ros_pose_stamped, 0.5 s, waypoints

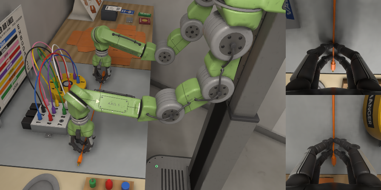R 506 -210 17, 0 0 -100, 100 3 0, 0, tips 19 -6 148, 18 8 149, -18 8 148, -18 -9 148. L 504 237 17, 0 -1 -100, -100 0 0, 0, tips 18 7 149, 18 -7 149, -18 -8 149, -18 9 149. Base. Camera 306 867 839, -2 -76 -64, -99 -5 9
right_pose: {position: {x: 0.5064, y: -0.2100, z: 0.0168}, orientation: {x: -0.695, y: -0.719, z: -0.001, w: 0.001}}
right_gripper: {position: 0.0000}
right_thumb: {thumb_x: 0.0187, thumb_y: -0.0059, thumb_z: 0.1485}
right_index: {index_x: 0.0184, index_y: 0.0077, index_z: 0.1486}
right_middle: {middle_x: -0.0184, middle_y: 0.0083, middle_z: 0.1485}
right_ring: {ring_x: -0.0184, ring_y: -0.0087, ring_z: 0.1484}
left_pose: {position: {x: 0.5039, y: 0.2373, z: 0.0171}, orientation: {x: 0.706, y: -0.708, z: 0.004, w: 0.003}}
left_gripper: {position: 0.0000}
left_thumb: {thumb_x: 0.0183, thumb_y: 0.0070, thumb_z: 0.1485}
left_index: {index_x: 0.0184, index_y: -0.0074, index_z: 0.1487}
left_middle: {middle_x: -0.0184, middle_y: -0.0082, middle_z: 0.1486}
left_ring: {ring_x: -0.0184, ring_y: 0.0090, ring_z: 0.1485}
base: {forward: 0.0000, left: 0.0000, turn_left: 0.000}

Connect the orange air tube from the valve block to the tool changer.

right_pose: {position: {x: 0.5053, y: -0.2100, z: 0.0377}, orientation: {x: -0.695, y: -0.719, z: 0.000, w: 0.001}}
right_thumb: {thumb_x: 0.0187, thumb_y: 0.0176, thumb_z: 0.1350}
right_index: {index_x: 0.0184, index_y: -0.0238, index_z: 0.1291}
right_middle: {middle_x: -0.0184, middle_y: -0.0250, middle_z: 0.1283}
right_ring: {ring_x: -0.0184, ring_y: 0.0228, ring_z: 0.1299}
left_pose: {position: {x: 0.5035, y: 0.2370, z: 0.0376}, orientation: {x: 0.703, y: -0.711, z: 0.002, w: -0.003}}
left_thumb: {thumb_x: 0.0183, thumb_y: -0.0168, thumb_z: 0.1355}
left_index: {index_x: 0.0184, index_y: 0.0259, index_z: 0.1283}
left_middle: {middle_x: -0.0184, middle_y: 0.0229, middle_z: 0.1287}
left_ring: {ring_x: -0.0184, ring_y: -0.0228, ring_z: 0.1286}
base: {forward: 0.0000, left: 0.0002, turn_left: 0.000}
